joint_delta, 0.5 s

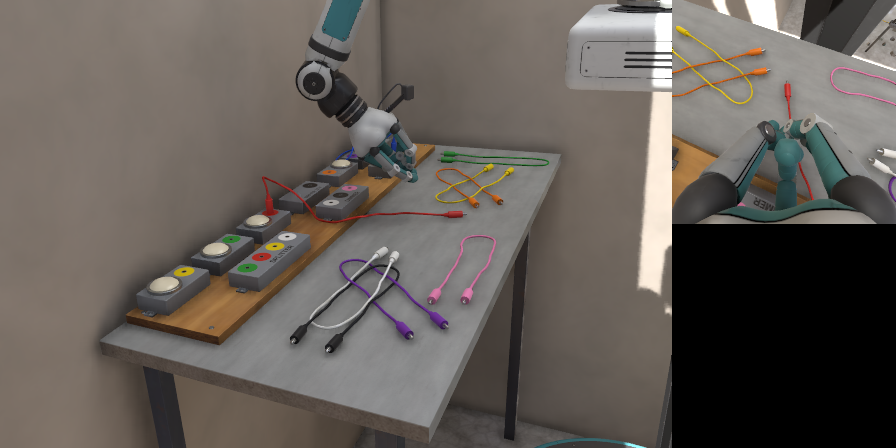R joints -4 62 92 -14 68 -44, 452 -29 95, -62 -27 -74, 33 76 -56, 24, tips 0 22 115, -6 5 130, 9 12 147, 15 -17 85, -14 -4 146. Torso joints 884. Base. Camera 78 1074 473, 41 -83 -38, -91 -42 -5

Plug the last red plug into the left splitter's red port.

R489518489506505494501t500503496i490500489m499500499r497501508l500500500
